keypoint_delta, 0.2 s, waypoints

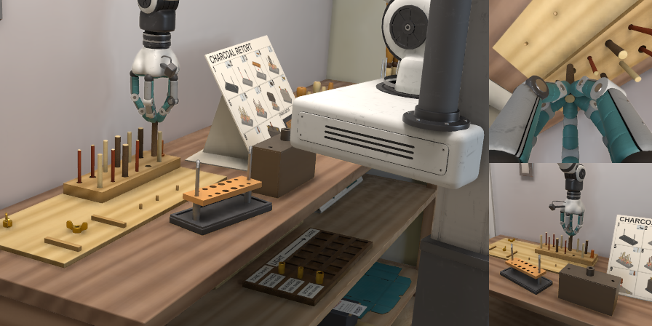R -171 424 1723, 0 100 1, -86 -1 51, 7, tips 0 -12 146, 11 -4 146, 7 9 147, -7 9 146, -12 -4 146. Base. Camera 580, 2 29 96, 100 -6 0

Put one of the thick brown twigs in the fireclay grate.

R529482461494499503506500495t500510494i486505491m490488490r509488490l514505491
